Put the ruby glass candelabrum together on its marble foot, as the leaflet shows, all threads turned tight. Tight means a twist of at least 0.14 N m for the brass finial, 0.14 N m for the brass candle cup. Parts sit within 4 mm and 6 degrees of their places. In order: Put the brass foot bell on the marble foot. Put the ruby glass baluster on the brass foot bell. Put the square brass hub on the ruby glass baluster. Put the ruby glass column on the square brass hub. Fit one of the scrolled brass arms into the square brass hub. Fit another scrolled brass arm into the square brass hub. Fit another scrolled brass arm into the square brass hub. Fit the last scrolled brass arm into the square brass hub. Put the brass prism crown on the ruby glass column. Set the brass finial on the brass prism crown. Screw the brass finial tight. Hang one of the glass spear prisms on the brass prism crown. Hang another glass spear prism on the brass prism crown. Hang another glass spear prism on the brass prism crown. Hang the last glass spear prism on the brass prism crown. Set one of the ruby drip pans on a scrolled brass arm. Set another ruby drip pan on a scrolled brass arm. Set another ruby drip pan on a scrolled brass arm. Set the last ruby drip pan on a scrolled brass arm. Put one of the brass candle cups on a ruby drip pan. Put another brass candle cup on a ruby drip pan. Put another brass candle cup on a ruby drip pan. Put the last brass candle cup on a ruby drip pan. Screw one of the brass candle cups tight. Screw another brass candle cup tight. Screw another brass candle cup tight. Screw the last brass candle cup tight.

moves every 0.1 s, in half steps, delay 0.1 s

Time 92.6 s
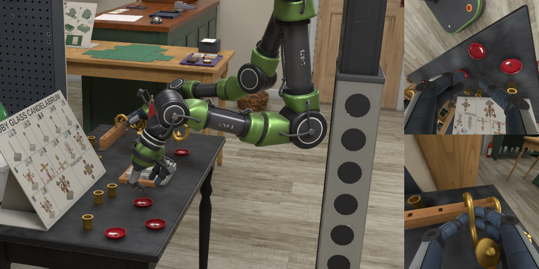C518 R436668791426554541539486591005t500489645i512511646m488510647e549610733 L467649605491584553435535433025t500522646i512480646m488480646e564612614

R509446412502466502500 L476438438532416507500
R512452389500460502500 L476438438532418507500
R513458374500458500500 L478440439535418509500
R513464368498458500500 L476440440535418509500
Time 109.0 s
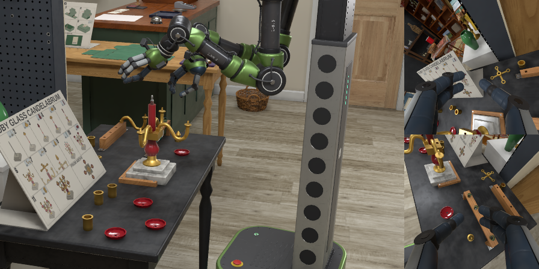C518 R484636784448575460422477558025t500479646i512520647m488521647e579613845 L440617743417552478518561577025t500522646i512480646m488479647e561614748

R540530633522516496500 L502568618540512497500
R541530634522518496500 L502568618540514497500
R543530634522518496500 L502570618542514496500
R542528632522518496500 L503570615541514494500
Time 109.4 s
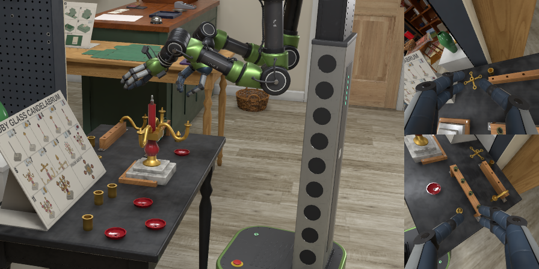C518 R490641806447580474427472562025t500479646i512520647m488521647e590614849 L439629763418557496525542587025t500522646i512480646m488479647e564613747

R542530632522518496500 L501570616541514494500
R542530632523520497500 L501570614541514494500
R542530632523520497500 L501572614541514494500
R542530632523522499500 L502576611541512494500
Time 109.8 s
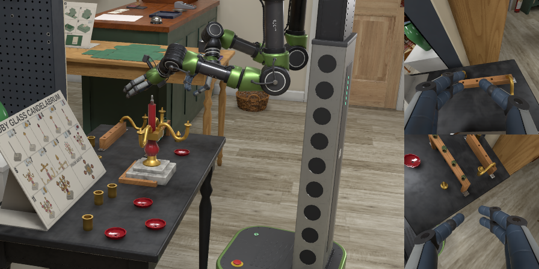C518 R497646828446584489433466566025t500479646i512520647m488521647e600614850 L440641782420558515533520592025t500522646i512480646m488479647e563613746

R542530632522522500500 L501580610541512494500
R542532632522522500500 L502584601540512493500
R543532634522522502500 L500586586537512491500
R543530629522522502500 L500582565529508493500
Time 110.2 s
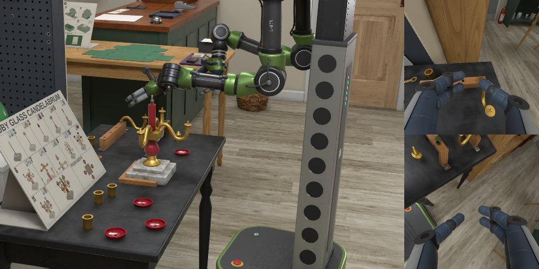C518 R503651850446584505441458569025t500479646i512520647m488521647e607613847 L440654801424556533539498592025t500522646i512480646m488479647e558614746

R544530625522522502500 L500570537520506496500
R537524608520520503500 L500550517
R530520585516516502500
R519514557512510502500
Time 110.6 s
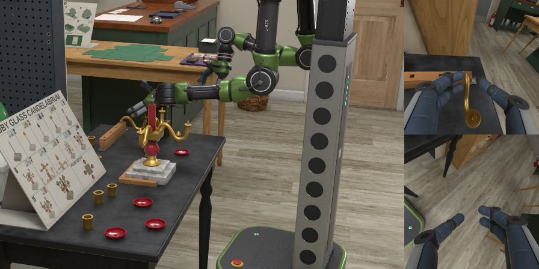C518 R509655870447582521450449570025t500479646i512520647m488521647e612612843 L440665808427554542542486590025t500522646i512480646m488479647e553614747

R512508530
hold
hold
hold
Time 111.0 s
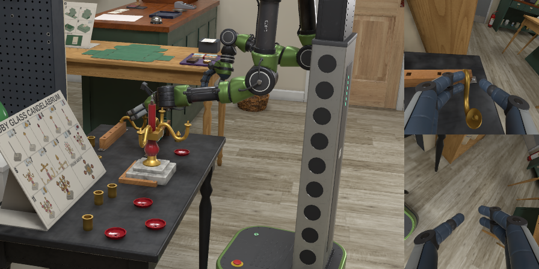C518 R511657876447581526452447570025t500479646i512520647m488521647e612612842 L439666808427554542542486590025t500522646i512480646m488479647e553614747

hold
hold
hold
R501500497
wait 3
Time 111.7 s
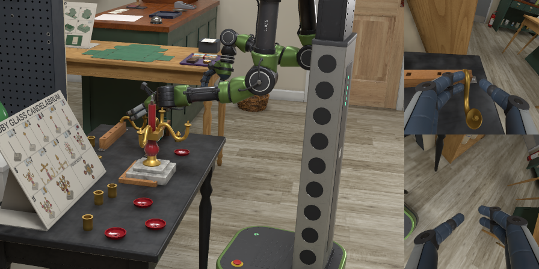C518 R511657876447581526452447570025t500479646i512520647m488521647e612612842 L439666808427554542542486590025t500522646i512480646m488479647e553614747

L501514497
L499528496
L499540496
L499542496
L501540497
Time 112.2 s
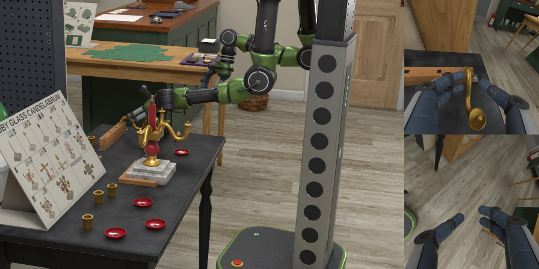C518 R511657876447581526452447570025t500479646i512520647m488521647e612612842 L439671807427554542542486590025t500522646i512480646m488479647e551614748

L502532499
L502520499
hold
hold
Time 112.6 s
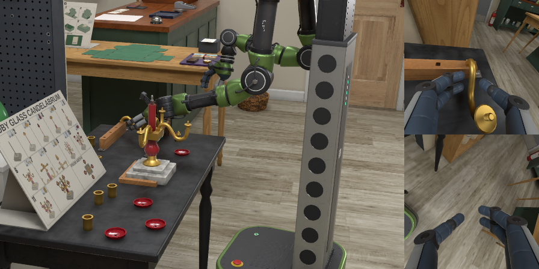C518 R511657876447581526452447570025t500479646i512520647m488521647e612612842 L439676807427554542542486590025t500522646i512480646m488479647e549614748

hold
hold
Rt500495500i500505500m500504500 Lt500495500i500504500m500505500
L503498501
Lt500495500i500505500m500505500
